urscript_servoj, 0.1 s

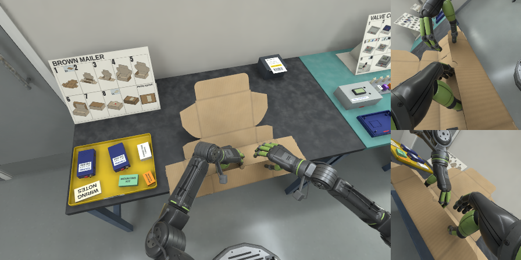R joints 15 32 -32 116 26 -43 10, 487 -77 75, 40 27 -87, 72 50 48, 46, tips 13 16 124, 21 76 125, 4 77 125, -13 78 121, -27 80 109. L joints 49 22 -53 77 75 -68 -45, 512 43 16, 1 -1 -100, -16 99 -1, 85, tips 15 3 125, 21 -97 126, 4 -97 125, -13 -97 122, -28 -97 106. Torso joints 463. Base. Camera 198 252 848, 53 -11 -84, -22 -97 -1
servoj([0.2560, 0.5564, -0.5647, 2.0317, 0.4598, -0.7486, 0.1819]) # right
rq_move(133) # right
set_thumb([0.013, 0.016, 0.124]) # right
set_index([0.021, 0.076, 0.125]) # right
set_middle([0.004, 0.077, 0.125]) # right
set_ring([-0.013, 0.078, 0.121]) # right
set_little([-0.027, 0.080, 0.109]) # right
servoj([0.8515, 0.3925, -0.9295, 1.3428, 1.3028, -1.1808, -0.7928]) # left
rq_move(28) # left
set_thumb([0.015, 0.003, 0.125]) # left
set_index([0.021, -0.097, 0.126]) # left
set_middle([0.004, -0.097, 0.125]) # left
set_ring([-0.013, -0.097, 0.122]) # left
set_little([-0.028, -0.097, 0.106]) # left
set_torso([0.463])
set_base([0.000, 0.000, 0.0000])

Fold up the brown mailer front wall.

servoj([0.1861, 0.4430, -0.4405, 2.0240, 0.5201, -0.8077, -0.0051]) # right
rq_move(130) # right
set_thumb([0.013, 0.015, 0.124]) # right
set_index([0.021, 0.077, 0.125]) # right
servoj([0.8484, 0.3844, -0.9425, 1.3209, 1.2965, -1.1874, -0.8001]) # left
rq_move(38) # left
set_thumb([0.014, 0.000, 0.124]) # left
set_index([0.021, -0.096, 0.126]) # left
set_middle([0.005, -0.096, 0.126]) # left
set_ring([-0.013, -0.098, 0.122]) # left
set_little([-0.028, -0.098, 0.106]) # left
set_base([0.000, 0.000, -0.0001])
